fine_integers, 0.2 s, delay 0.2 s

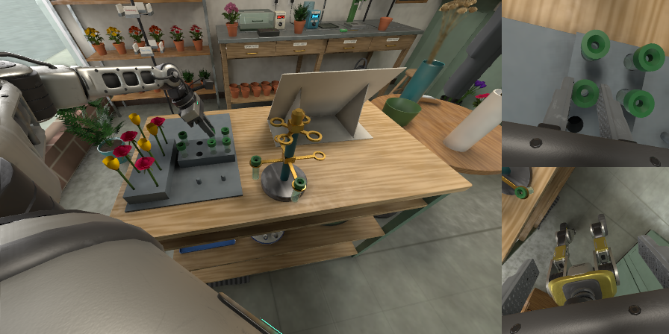R 327 -96 422, 0 0 -100, 0 -100 0, 110. L 491 426 96, 27 -32 -91, -77 -64 0, 27. Base. Head 30 48. Camera 108 39 484, 58 33 -74, 50 -87 0
32731,-9624,42241,-31405,14,-8,11000,49116,42582,9634,26265,-12410,5777,2670,0,0,0,5229,8380

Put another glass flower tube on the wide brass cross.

32729,-9621,42241,-31405,14,-8,11000,49115,42606,11284,26291,-12366,5777,0,-9,-1,0,5225,8380
